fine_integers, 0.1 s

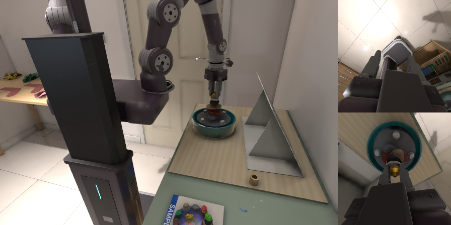R 271 -397 1004, 0 0 -100, 52 85 0, 26. L 295 356 1006, 0 0 -100, 58 -82 0, 66. Base. Camera -603 -441 1367, 84 27 -47, 28 -96 -6
27148,-39720,100415,-8529,-30228,53,2587,29522,35615,100594,29925,9528,-25,6569,0,0,0

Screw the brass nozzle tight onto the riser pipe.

27225,-39731,100351,-8505,-30217,36,4087,29545,35606,100590,29930,9531,-37,6569,2,-2,0
